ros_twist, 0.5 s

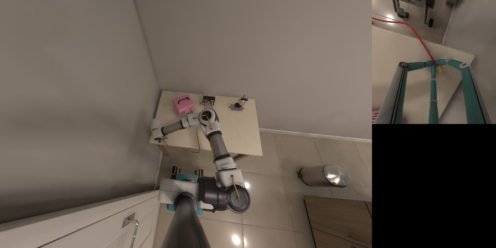R 398 260 19, 2 3 -100, 25 97 3, 1, tips 0 -5 197, 10 7 198, -4 0 197. Camera 60 6 1079, 43 5 -90, 11 -99 0

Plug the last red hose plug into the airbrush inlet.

twist: {linear: {x: -0.001, y: 0.000, z: 0.045}, angular: {x: 0.00, y: 0.00, z: 0.00}}
gripper: {position: 0.011}
thumb: {thumb_x: 0.000, thumb_y: -0.011, thumb_z: 0.006}
index: {index_x: 0.013, index_y: 0.007, index_z: 0.009}
middle: {middle_x: -0.014, middle_y: 0.009, middle_z: 0.009}
